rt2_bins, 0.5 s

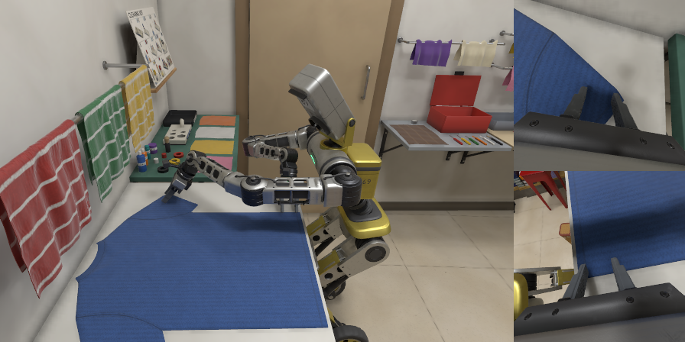R 204 90 801, 1 62 -79, 100 -2 0, 43. L 681 -11 804, 62 -1 -79, -2 -100 0, 45. Base. Camera 398 1110 1526, -6 -88 -48, -100 5 2

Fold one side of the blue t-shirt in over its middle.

0 130 131 124 128 128 128 165 129 130 126 128 128 128 160 128 128 128
